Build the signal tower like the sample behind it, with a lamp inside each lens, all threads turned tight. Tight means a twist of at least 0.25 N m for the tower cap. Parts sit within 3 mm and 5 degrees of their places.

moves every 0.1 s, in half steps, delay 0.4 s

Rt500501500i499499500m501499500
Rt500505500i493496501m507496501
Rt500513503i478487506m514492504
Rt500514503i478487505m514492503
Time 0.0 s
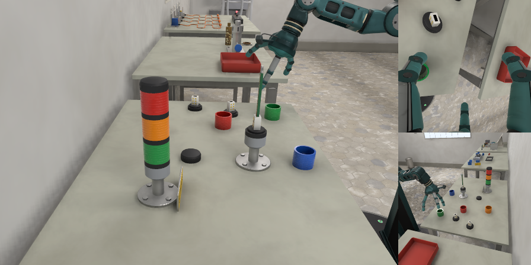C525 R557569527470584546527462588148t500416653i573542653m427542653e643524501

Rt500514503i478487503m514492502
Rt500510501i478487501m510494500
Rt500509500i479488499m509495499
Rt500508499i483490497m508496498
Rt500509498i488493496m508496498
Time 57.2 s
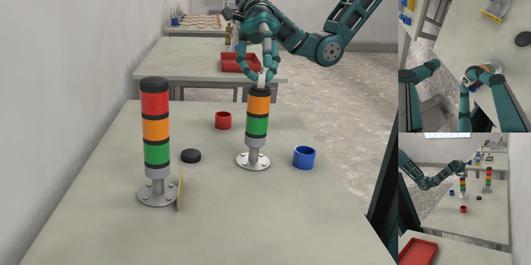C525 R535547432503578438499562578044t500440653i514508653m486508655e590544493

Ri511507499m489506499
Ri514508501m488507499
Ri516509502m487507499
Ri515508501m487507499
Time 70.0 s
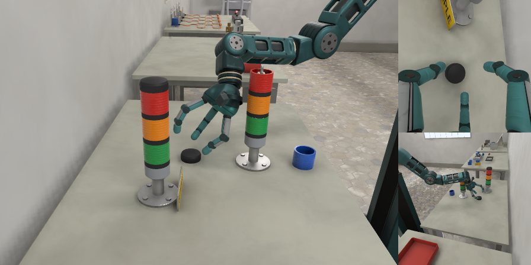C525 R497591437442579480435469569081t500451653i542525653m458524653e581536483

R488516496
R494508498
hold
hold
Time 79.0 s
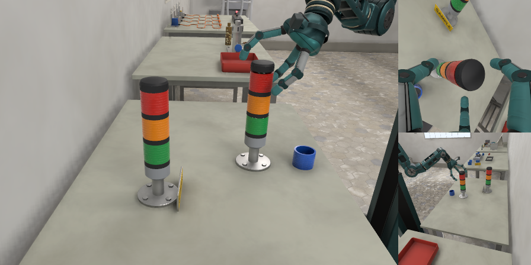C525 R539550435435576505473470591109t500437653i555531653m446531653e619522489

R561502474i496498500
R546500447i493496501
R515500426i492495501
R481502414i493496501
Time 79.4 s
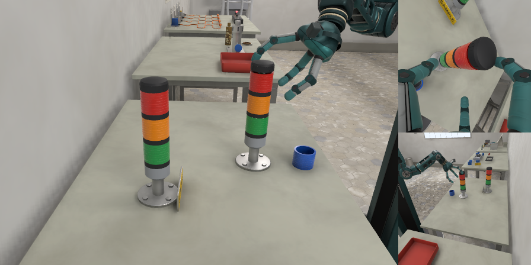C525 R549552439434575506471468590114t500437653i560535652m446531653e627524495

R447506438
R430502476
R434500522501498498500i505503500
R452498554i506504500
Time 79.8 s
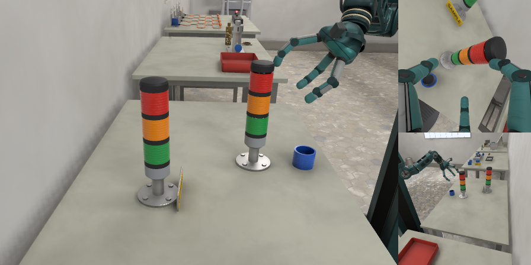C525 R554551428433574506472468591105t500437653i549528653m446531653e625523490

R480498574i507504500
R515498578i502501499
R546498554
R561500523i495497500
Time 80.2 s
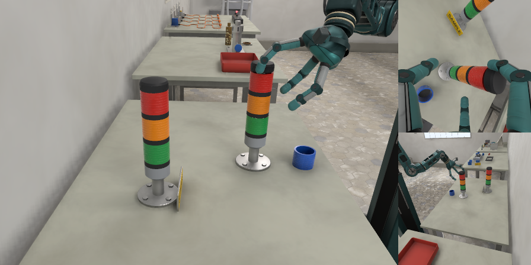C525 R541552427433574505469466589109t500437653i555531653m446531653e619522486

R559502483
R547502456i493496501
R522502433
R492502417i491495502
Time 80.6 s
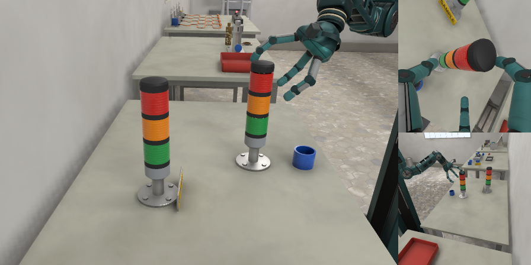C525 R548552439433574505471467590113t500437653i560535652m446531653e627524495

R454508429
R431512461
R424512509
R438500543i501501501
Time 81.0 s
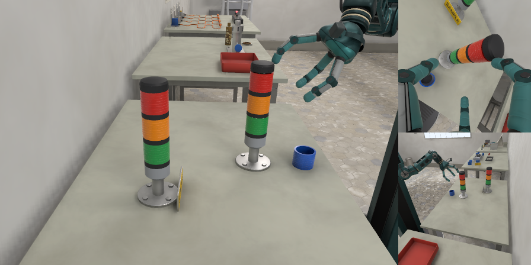C525 R555551430432573506473468591108t500437653i553531651m446531653e626523491

R474498569i503502500
R508498577i501501500
R541496561
R559498531i494497500
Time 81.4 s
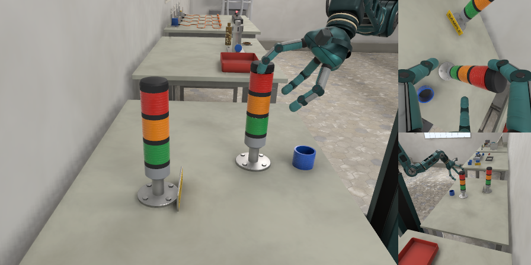C525 R542552426433574505470466589108t500437653i553530653m446531653e619522486

R561502494
R553504465i493496500
R530502439i492495500
R505500420i490494501
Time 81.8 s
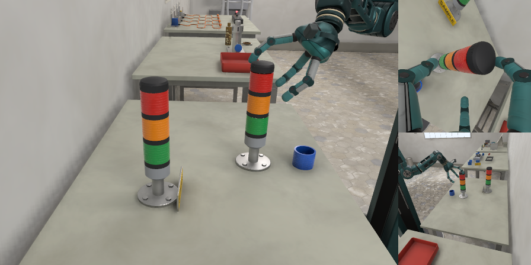C525 R547552439433574505471467590113t500437653i559534653m446531653e626524494

R468506421
R438510449
R428506492i502501501
R437500532i505503501
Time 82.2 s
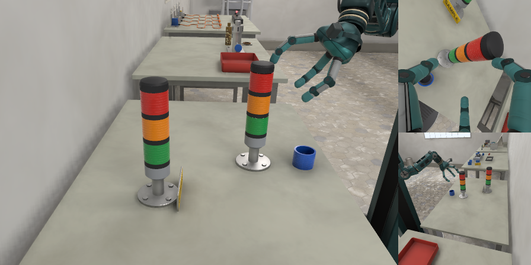C525 R555551431432573506473468591108t500437653i552530652m446531653e627524492

R466496562i506504500
R494498579i506503500
R530498569i500500499
R554498545i496498500
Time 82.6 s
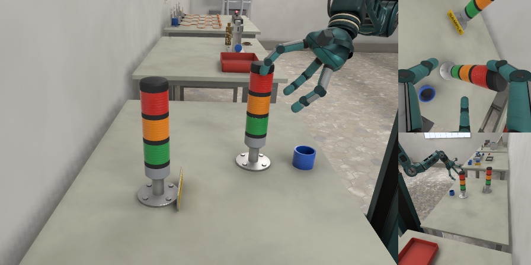C525 R543553425433574505470467589105t500437653i549529653m446531653e619522486

R565500505i495497500
R559502473i494497500
R538502446i493496500
R514500424i491495501
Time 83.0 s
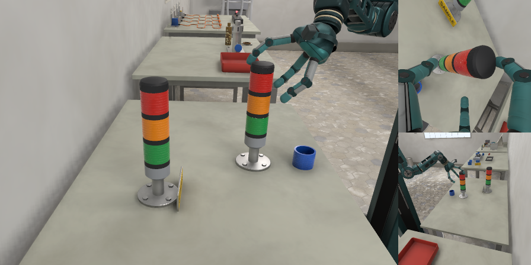C525 R546552439433574505470467590113t500437653i559534652m446531653e625524494

R479504417i492496501
R445510437
R430506478i502501501
R433502521i505503501
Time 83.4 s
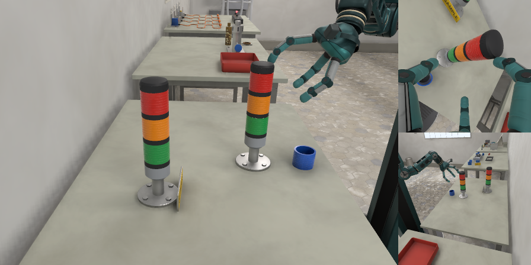C525 R555551432432573506474468591109t500437653i554531651m446531653e627524493

R458498556i506503501
R485496574i505503500
R520498572i501500500
R546500551i497498500
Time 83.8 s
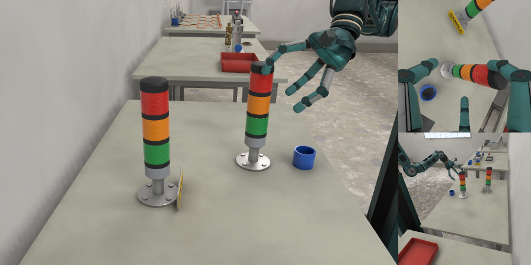C525 R543553425433574505470467589106t500437653i550529653m446531653e620522486

R562500515
R564500484i494497500
R546502455i493496500
R523502432i491495501
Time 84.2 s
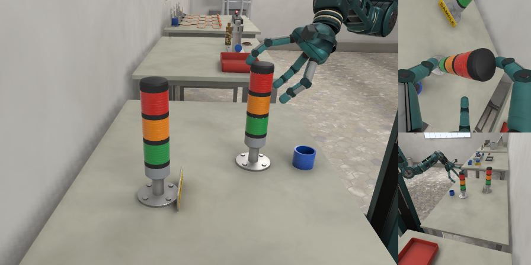C525 R545552438433574505470467590113t500437653i559534652m446531653e625524493

R490502419i490494501
R454510426
R432512464
R425512507i500500502
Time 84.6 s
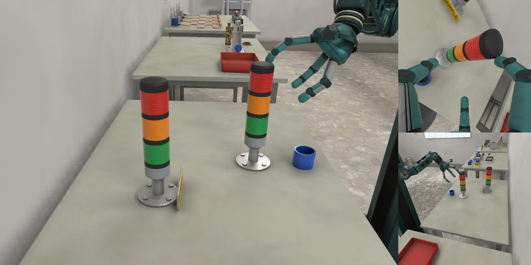C525 R555551434432573506474468591110t500437653i556532651m446531653e628524494

R446506546
R470500571i501501502
R504502582i503502501
R537500570
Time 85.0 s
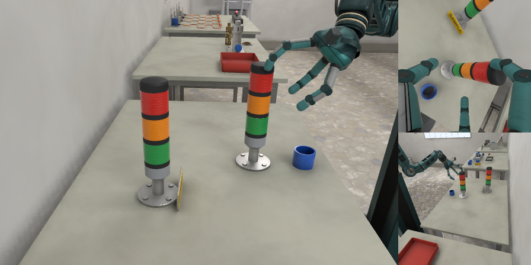C525 R545553424432573506471466589106t500437653i550529652m446531653e621522486

R558500536
R567502496i492496500
R552502460i493496500
R531502435i492495500
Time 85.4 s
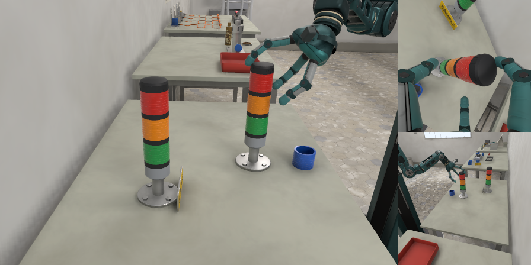C525 R544552438433574505470467589113t500437653i559534653m446531653e624523493

R502500420i488493501
R475506425i486492501
R451510456i486492501
R435508492i486492501
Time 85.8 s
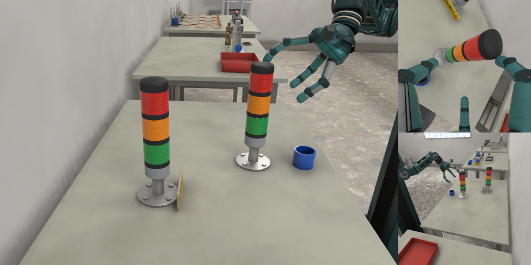C525 R554552435433574506474468591115t500437653i562536652m445531653e628524494

R437508535i487492501
R449504559
R470508558i496498502
R490508535i494497502
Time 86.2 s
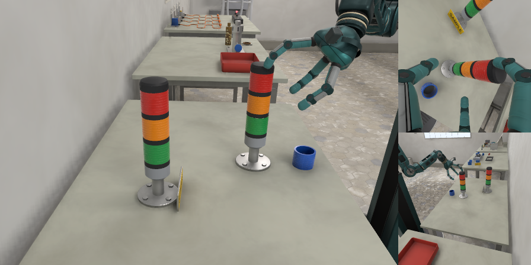C525 R546552424432573506471466590108t500437653i553530652m445531653e621522486

R501502511
Ri496498501
R507500498i497498500
R519500518i497498500
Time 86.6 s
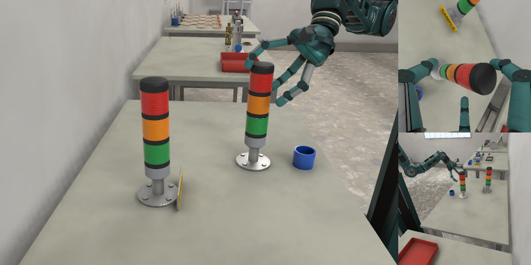C525 R539553433433574505470467589107t500437653i551530653m445531653e619522488

R536500538i497499499
R553500539
R564500519
R563500488
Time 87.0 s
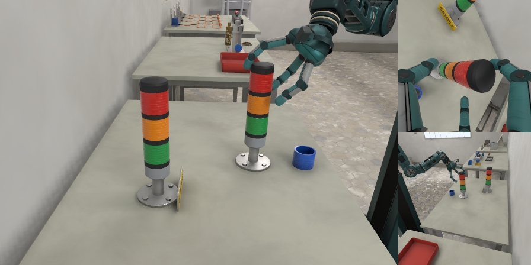C525 R540553434433574505471467590109t500437653i554531653m445531653e620523489

R551502461i492495500
R526502441i493496500
R500500432i498499500
R475500445i503502500
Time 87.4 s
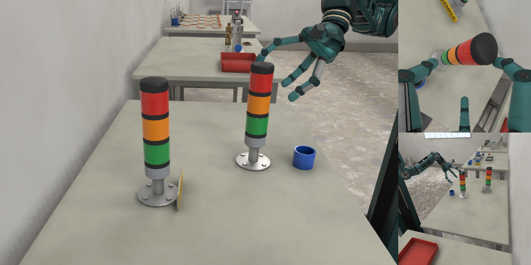C525 R551552439433574506471467590110t500437653i555532652m445531653e628524496

R458498462i506504501
R446498488i509505501
R442500513i510506500
R443502540i512507500
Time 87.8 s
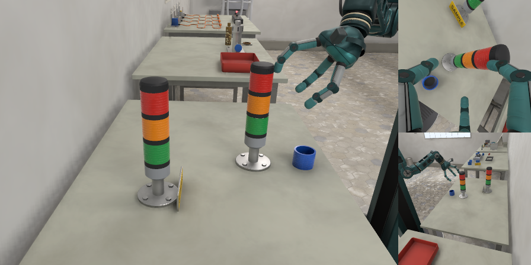C525 R553553426433574506471467590104t500437653i547527652m445532653e625523490

R451502558i513508499
R467502558i515509499
R484502546i512507498
Ri501501499
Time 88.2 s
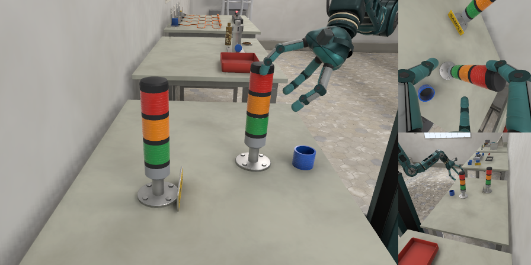C525 R543552425433574504469466589104t500437653i547527653m445532653e619522486

R504498498i495497500
R503500490t500504500i497498501m502499500
R495498491501498493500t500510500i493496501m507496500
R487490500498496486500t500510500i491495500m510494500
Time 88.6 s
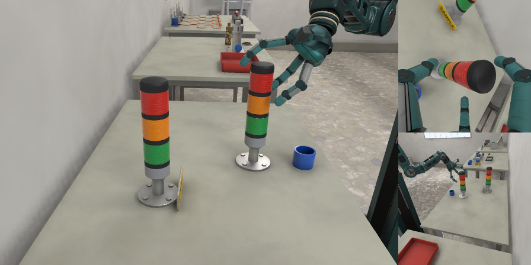C525 R539552434433574505470467590115t500437653i561535652m445532653e619522488

R487484507498496480500i490494500m510494500
R489484507499496476500t500504500i490494500m510494500
R490486503500494474500t500503500i490494500m510494500
R491486498499494472500t500504500i490494500m504498500
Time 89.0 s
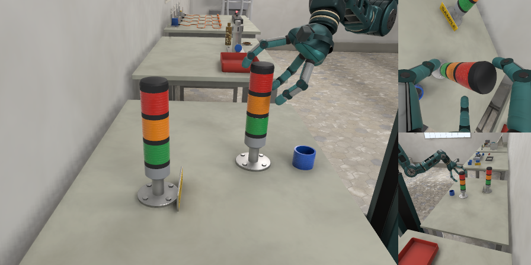C525 R538552432437577504468469589100t500445653i554531653m451528653e617521487

R492484497501494470500t500507500i491495500m504497500
R493484499501494470500t500505500i496497500m503498500
R492484504501492470500t500505500i496498500
R492486504501492470500t500505500
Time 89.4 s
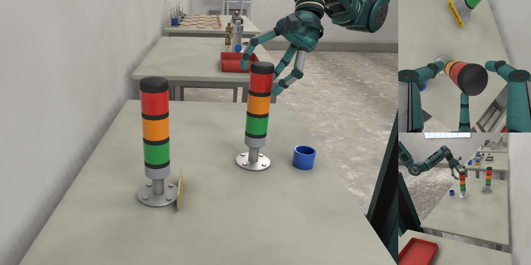C525 R537549433452588501459477588079t500449653i542524653m461522653e608518483

R494486501501494470500t500506499i492495498m508496498
R494488498502494471500t500502500i499499500m500500499
R493488499501494473500t500501500
R494490501501494476500m497502501
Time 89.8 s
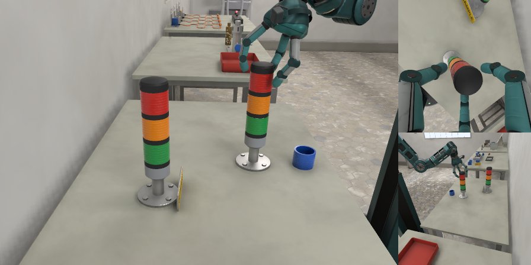C525 R536546433472596499450487586069t500456653i537521653m464521653e596513480

R494492501502494478500
R496494499502496484500
R497496500502498491500
R500498500501500496500
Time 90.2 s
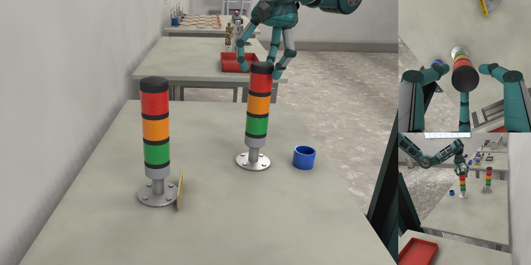C525 R535544433492600499445497583065t500459652i535520652m465520652e586506477

hold
hold
Rt500503500i497499500m503498500
Rt500505500i496497500m505497500
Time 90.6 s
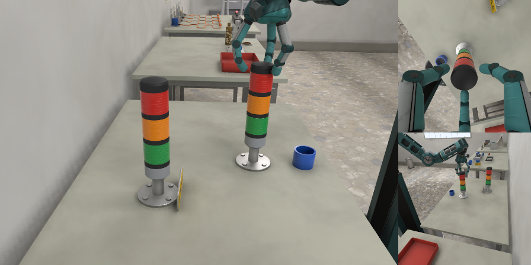C525 R535543433500600500443500582065t500459652i535520653m464521653e582502476

Rt500505500
Rt500505500i496497500m505497500
Rt500505500i496497500m505497500
Rt500505500i496497500m505497500
Rt500505500i496497500m505497500
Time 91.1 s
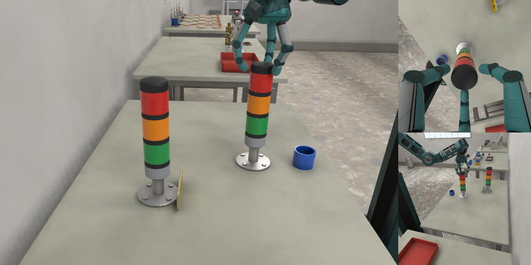C525 R535543433500600500443500582059t500462652i533519653m467519653e582502476

Rt500499500i499499500m501500500
Rt500513495i484491493m517490493
Rt500526488i469482482m532482481
Rt500536482i459476471m542476470
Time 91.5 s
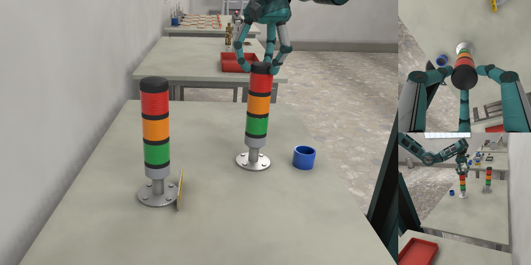C525 R535543433500600500443500582048t500467653i528516653m472516653e582502476

R500498500500510500500t500534482i460477472
R500498500499520502500
R500498500499524502500t500533483i461477473
R500498500500524500500
R500498500500520500500
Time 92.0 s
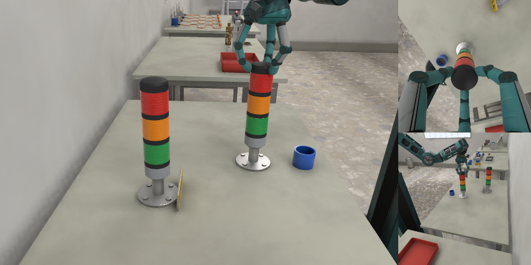C525 R535543433500600500443500582044t500469652i526515651m474515652e582502476

R500500500500500500500
hold
R500500500500498500500
hold
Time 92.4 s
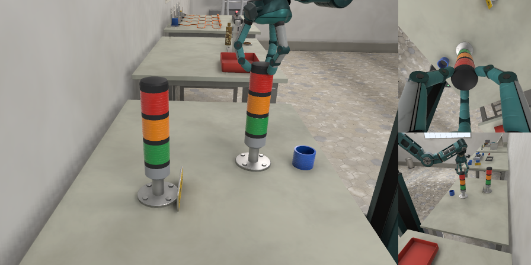C525 R535543433500600500456500590044t500470651i526515651m474515652e584504477

hold
Rt500530486i464479477m537479476
Rt500514495i482490492m518489492
Rt500499500i500500501m500500501
Ri501500500m499500500
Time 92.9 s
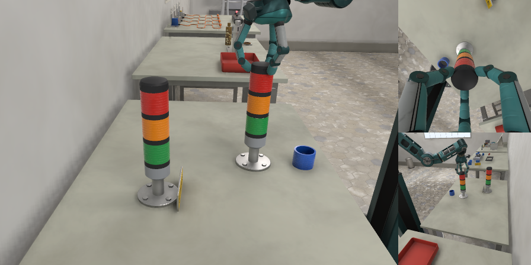C525 R535543433500600500454500589047t500468652i527516652m473516653e584504477

Rt500499500i501501500m499501500
Rt500499499i501501499m499501499
Rt500497500i502501500m498501500
Rt500491500i507504500m492505500
hold
Rt500495501m494503500
hold
R500486500
R500470500
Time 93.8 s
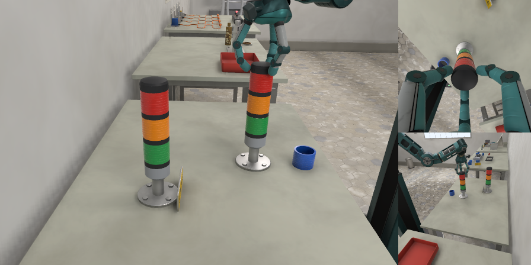C525 R535543433500600500454500589058t500462652i532518652m468518652e584504477

R507462511491498511500
R517466524480496525500
R536476538473494537500
R554482545470490545500
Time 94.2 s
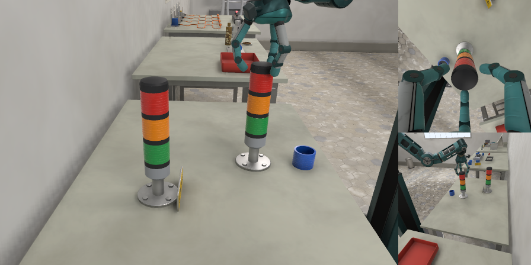C525 R535541433500600500455500589066t500459653i535520652m464521652e583503477

R565484546471488546500
R568478543475488544500
R558478533482492536500
R542484521489494524500
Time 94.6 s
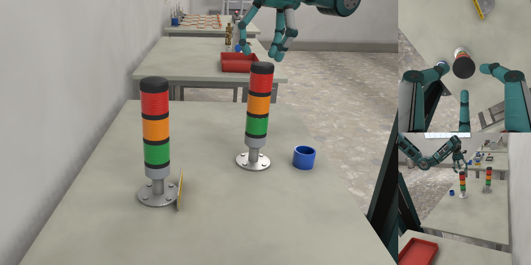C525 R539535438480597485451503587066t500459653i536521652m464521652e598515486

R520492510494496513500
R505496504
hold
hold
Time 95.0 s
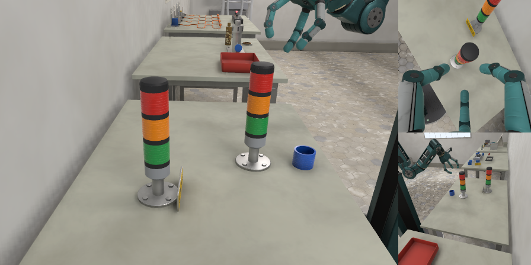C525 R552530445454583468444501583066t500459653i536521652m464521652e619523496

hold
hold
hold
hold
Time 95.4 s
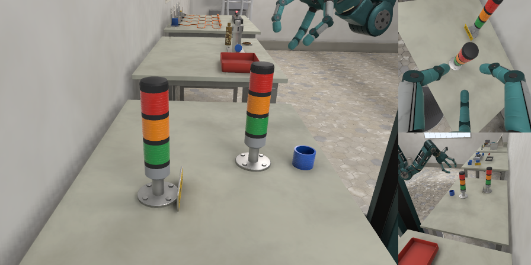C525 R553529446452581466443500582066t500459653i536521652m464521652e620523497

hold
hold
hold
hold
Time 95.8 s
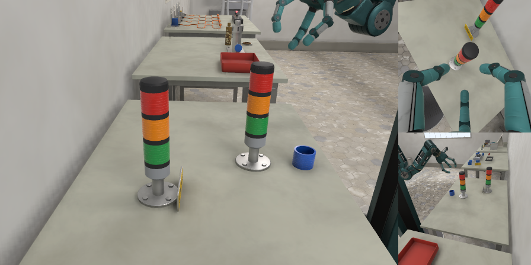C525 R553529446452581466443500582066t500459653i536521652m464521652e620523497

hold
hold
hold
hold
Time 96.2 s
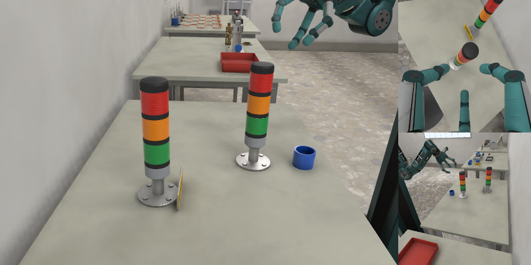C525 R553529446452581466443500582066t500459653i536521652m464521652e620523497

hold
hold
hold
hold
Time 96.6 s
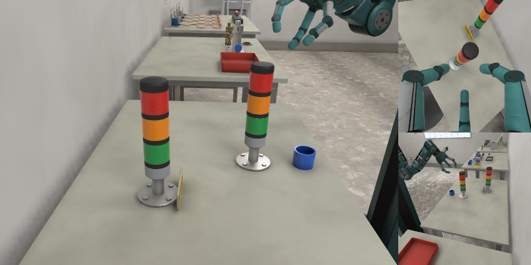C525 R553529446452581466443500582066t500459653i536521652m464521652e620523497

done
